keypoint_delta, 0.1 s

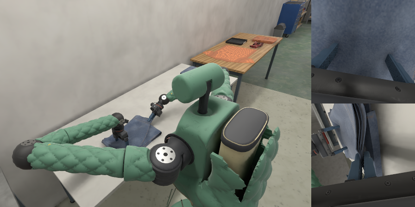R -90 902 1109, -58 50 -64, 34 87 37, 6. L -276 926 905, 0 100 0, 75 0 -67, 103. Base. Camera 955, -3 56 83, 100 5 0

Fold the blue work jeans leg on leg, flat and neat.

R507498496499503505496495501 L500503500503500497496500503
